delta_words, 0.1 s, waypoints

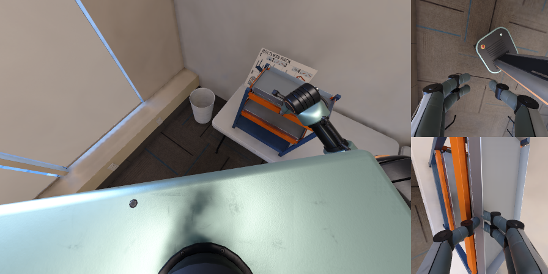R 370 511 394, 35 78 51, 47 -62 62, 0, tips 0 -7 144, 12 9 147, -12 8 148. L -252 721 -25, 7 100 -2, 89 -7 -46, 32, tips 0 25 145, 12 -24 147, -12 -24 146. Base. Camera 928, 0 91 41, 100 0 0

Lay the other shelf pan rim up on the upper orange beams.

R left 1 down 2 away 2 tipright 1t500517493i500474483m500473483 L right 0 tipaway 0 open 1t500500500i500501500m500500500 B500500500
